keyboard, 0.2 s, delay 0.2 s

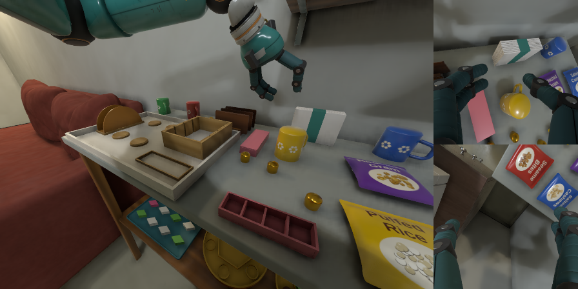R 425 -28 -48, 0 100 -1, -12 1 99, 126, tips 0 -75 146, 12 74 147, -12 74 147. L 164 49 380, 66 72 21, 58 -31 -75, 48, tips 0 33 145, 12 -33 147, -12 -33 146. Base. Head 44 28. Camera 193, 0 47 88, 100 0 0

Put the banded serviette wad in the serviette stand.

L> d8 r2 w2 k10 q6 l2 z3
